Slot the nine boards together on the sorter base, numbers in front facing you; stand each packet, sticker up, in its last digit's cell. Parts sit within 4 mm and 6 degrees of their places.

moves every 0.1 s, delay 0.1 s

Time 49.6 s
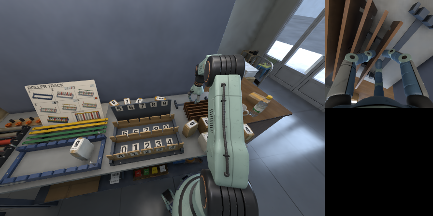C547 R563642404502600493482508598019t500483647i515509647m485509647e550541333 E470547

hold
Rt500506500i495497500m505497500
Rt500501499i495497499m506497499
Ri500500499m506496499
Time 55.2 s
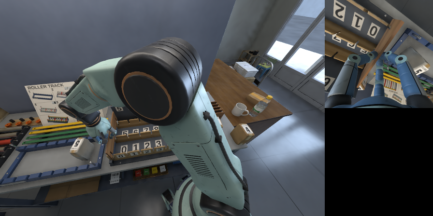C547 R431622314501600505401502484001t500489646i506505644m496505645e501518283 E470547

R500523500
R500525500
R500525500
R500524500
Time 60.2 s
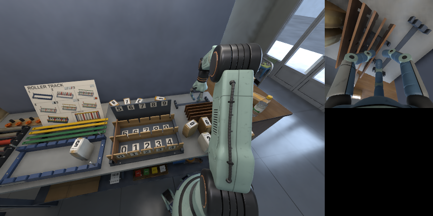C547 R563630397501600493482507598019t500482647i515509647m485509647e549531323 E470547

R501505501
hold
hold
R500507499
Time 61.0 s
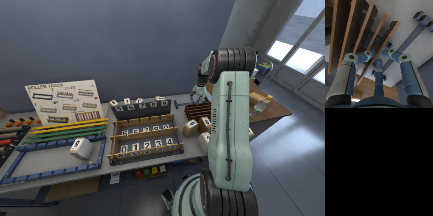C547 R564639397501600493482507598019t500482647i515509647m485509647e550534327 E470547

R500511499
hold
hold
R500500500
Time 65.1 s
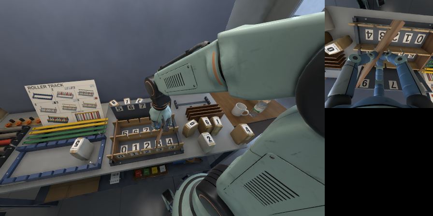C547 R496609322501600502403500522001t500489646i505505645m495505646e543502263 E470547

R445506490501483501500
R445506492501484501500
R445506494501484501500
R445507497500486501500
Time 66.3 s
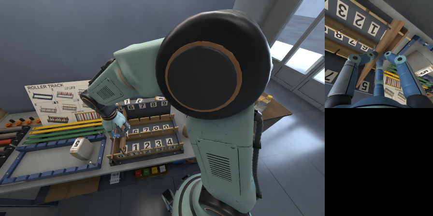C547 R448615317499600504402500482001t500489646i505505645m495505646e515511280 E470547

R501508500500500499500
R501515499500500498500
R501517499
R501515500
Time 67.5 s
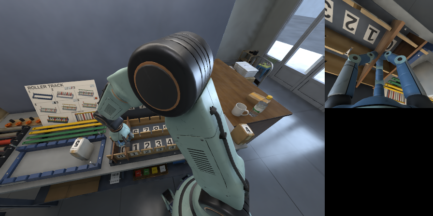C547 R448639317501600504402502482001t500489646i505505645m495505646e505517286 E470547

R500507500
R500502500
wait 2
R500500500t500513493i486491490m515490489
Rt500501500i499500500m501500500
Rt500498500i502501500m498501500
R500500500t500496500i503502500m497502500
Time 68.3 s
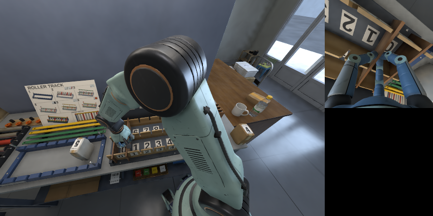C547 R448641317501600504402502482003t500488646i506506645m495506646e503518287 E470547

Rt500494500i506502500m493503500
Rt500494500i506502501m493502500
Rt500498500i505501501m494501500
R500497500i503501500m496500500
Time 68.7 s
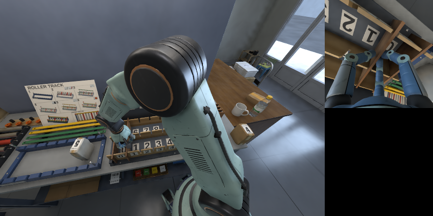C547 R448641317501600504402502482015t500482646i511508646m489508646e503518287 E470547

R500487500i502500500
R501475501
R505468504500501499500
R512465508500504499500
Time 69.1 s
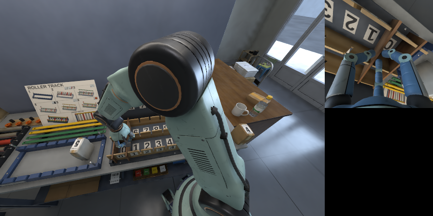C547 R449636317501600505402501482018t500482646i514508646m485508646e506516285 E470547

R522468514499508500500
R531473519499512501500
R538479523499515500500
R542484525499517500500
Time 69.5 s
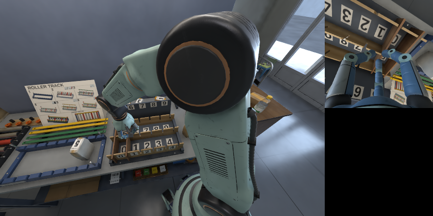C547 R460620324501600503400501497018t500482646i514508646m485508646e520510282 E470547

R544489527499518500500
R545492527499518500500
R544495527499517499500
R544497527499517499500
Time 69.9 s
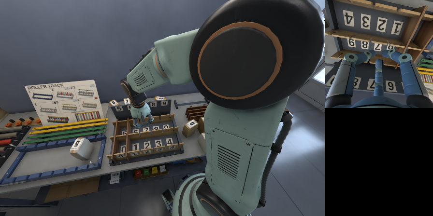C547 R477616335500600501402500520018t500482646i514508646m485508646e527507281 E470547

R543498527500517499500
R544499527500517499500
R545499527499518499500
R544499527499518499500
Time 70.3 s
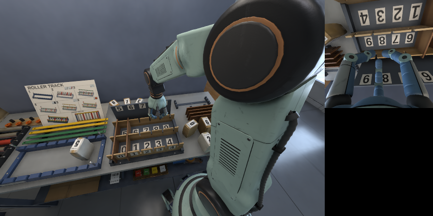C547 R496615347501600500411501545018t500482646i514508646m485508646e531507283 E470547

R544500528500517499500
R544501527499517499500
R545501528499517499500
R545502528500517499500
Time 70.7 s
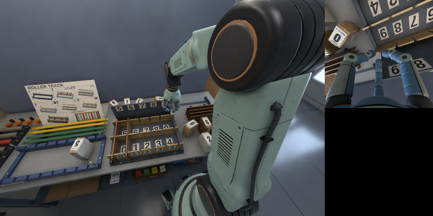C547 R516615359500600497426502567018t500482646i514508646m485508646e534509289 E470547

R544504527500518498500
R544505527499518498500
R544506527499517499500
R544508527499517499500
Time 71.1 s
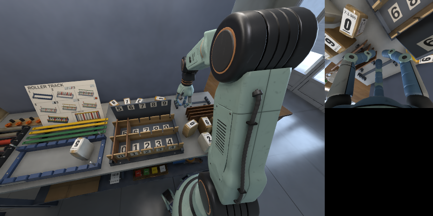C547 R535616372501600496447504584018t500482646i514508646m485508646e538512299 E470547

R544511527499518498500
R542515526500517498500
R539521524500514498500
R533525520500511499500
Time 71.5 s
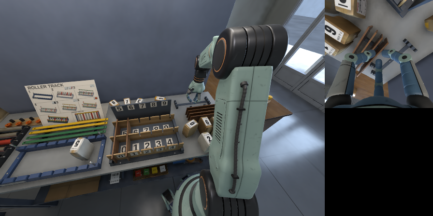C547 R554621384500600494471506595018t500482646i514508646m485508646e545520311 E470547

R523527514500507499500
R512525507
R504515503
hold
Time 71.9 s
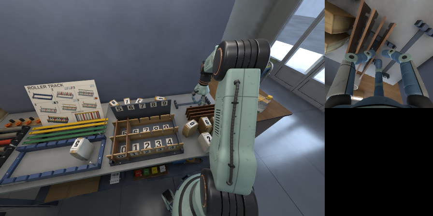C547 R565632390501600493482507598018t500482646i514508646m485508646e550528321 E470547

hold
hold
hold
R500508500
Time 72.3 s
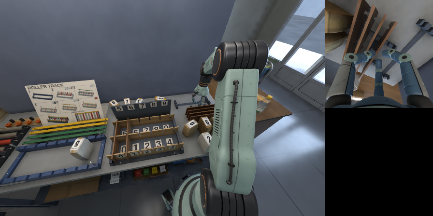C547 R565633391501600493481507598018t500482646i514508646m485508646e550528321 E470547

R501515499500501500500
R501517499
R500514500
R500513500
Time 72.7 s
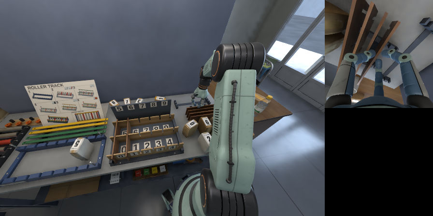C547 R565639390501600493482507598018t500482646i514508646m485508646e551530323 E470547

R500510500
hold
R500502500
hold
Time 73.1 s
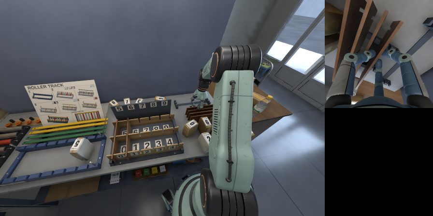C547 R565642390501600493482507598018t500482646i514508646m485508646e551532325 E470547

R500500500
Rt500504500i496498500m504498500
hold
Rt500504500m504498500
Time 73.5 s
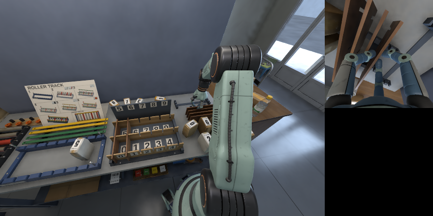C547 R565642390501600493482507598015t500484646i513508646m487508647e551532325 E470547

Rt500504500i496498500m504497500
Rt500501500i496498500m504497500
Rt500499500i498499500m505497500
Ri501500500m505497500
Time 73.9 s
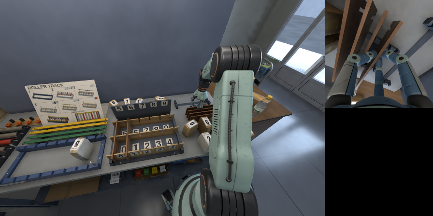C547 R565642391501600493482507598008t500486647i509506647m490506647e551532325 E470547

Rm506496499
Rt500511495i488493493m512493492
Rt500520489i477486484m521487482
R500498500t500526484i470483475m527483473
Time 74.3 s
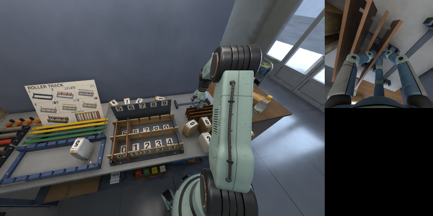C547 R565642390501600493482507598003t500487646i507505645m495504646e551532325 E470547

R500490500m527483475
R500480500i473484477
R500471499
R500464498500499499500
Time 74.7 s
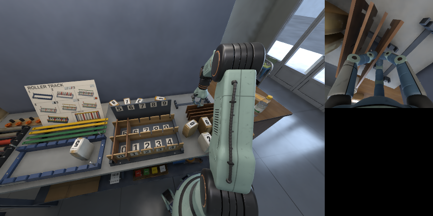C547 R565637390501600493482507598001t500488646i506504645m496504646e551530323 E470547

R497458493500495500500
R493456485500492501500
R489459475501488501500
R485465466501484501500
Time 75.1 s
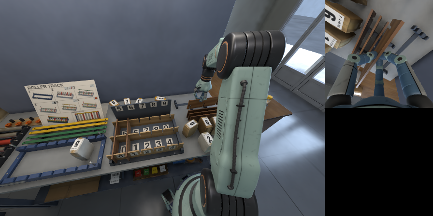C547 R563618385501600494473506596001t500488646i506504645m496504646e549522314 E470547

R481474461500482501500
R478480459500482501500
R475486458500482501500
R473490458501482501500
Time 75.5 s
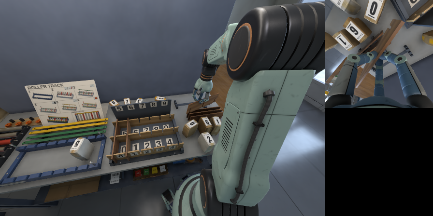C547 R555607368501600496449504586001t500488646i506504645m496504646e544510295 E470547

R470493459501482501500
R468496461500482501500
R465499462500481501500
R463501465500482501500
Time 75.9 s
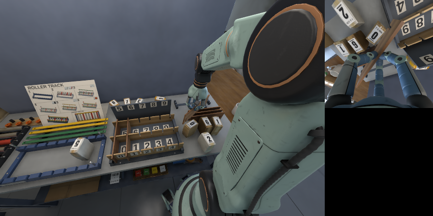C547 R542605350501600498427502568001t500488646i506504645m496504646e540504276 E470547

R461502467500482501500
R459503469501482501500
R457505473501482501500
R455506476500482501500
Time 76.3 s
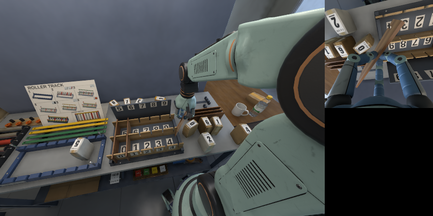C547 R525606336501600501411501546000t500488646i506504645m496504646e541502263 E470547

R453506479500482501500
R453506481501482501500
R451506484501482501500
R450506487501482501500
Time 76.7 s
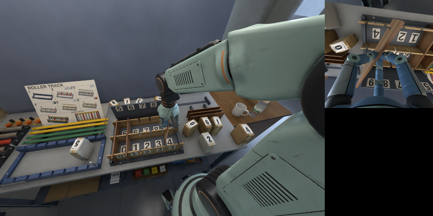C547 R505609326501600502402500520000t500488646i506504645m496504646e543502261 E470547

R448507489501481501500
R449507492501482501500
R448507495501484501500
R449508497500487501500
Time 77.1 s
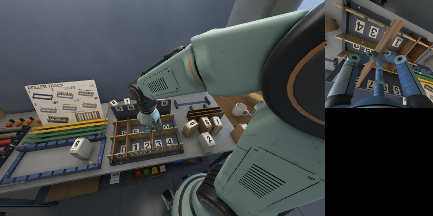C547 R483612321500600504400500493000t500488646i506504645m496504646e538503268 E470547

R456509498500492501500
R467509500500496501500
R482505500
hold
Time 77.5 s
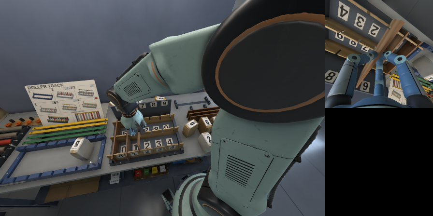C547 R466615320500600504402500482000t500488646i506504645m496504646e528506276 E470547

R500500500
hold
R500502501
R500508501501500499500
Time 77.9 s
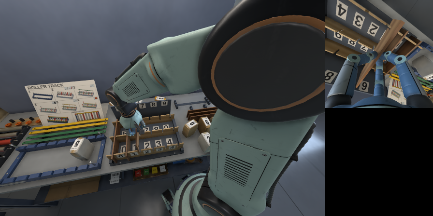C547 R466615320499600504402500482000t500488646i506504645m496504646e527506276 E470547

R501515501501500498500
R501517501
R500516500
R500516500
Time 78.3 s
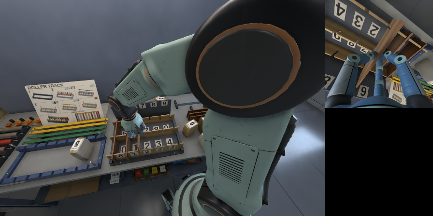C547 R466621321501600505402502482000t500488646i506504645m496504646e524508278 E470547

R500518500
R500523500
R500525500
R501525500
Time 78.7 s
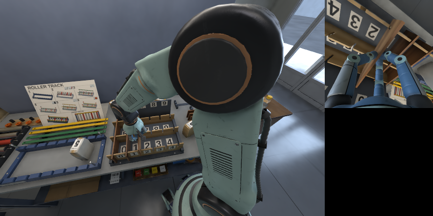C547 R466631321501600505402502482000t500488645i506504645m496504646e519510282 E470547

R500524500
R500520500
R500515500
R500508500
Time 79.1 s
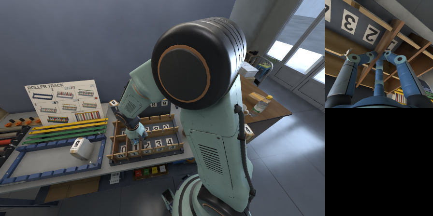C547 R466640321501600505402502482000t500488645i506504645m496504646e514513286 E470547

hold
Rt500523486
hold
Rt500518490i479487484m521487483
R500500500t500506497i492495495m508495495
R500499500t500499500i501500500m499500500
Rt500497500i503501500m498501500
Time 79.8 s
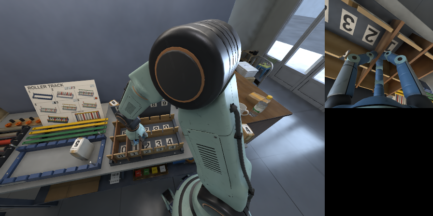C547 R466641321501600505402501482002t500487646i506505645m495505646e513514287 E470547

Rt500496500i504502500m496502500
hold
hold
R500487500t500501500i503502500m495503500
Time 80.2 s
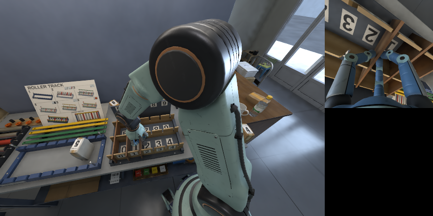C547 R466641321501600505402501482011t500483646i510507645m491507646e513514286 E470547

R501473501500501499500t500501500i504502501m495502500
R506462504500503500500t500500501m495502500
R512455508499507500500i503501501
R521457513499512500500t500499500
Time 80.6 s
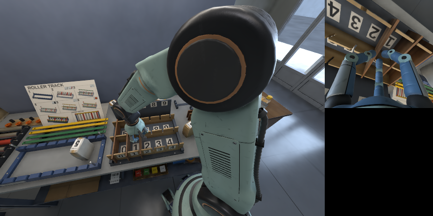C547 R468628322501600505401501486016t500483647i513508646m487509646e519510282 E470547

R529465518499515500500
R535472522499517500500
R539477525499518500500
R541484525499518500500
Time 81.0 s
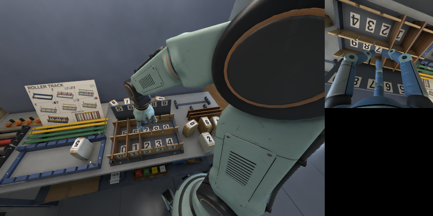C547 R481613330501600503400500509018t500483646i514509646m486509646e531505276 E470547

R542488526499519500500
R544491527499519499500
R543493526499518499500
R543495527499518499500
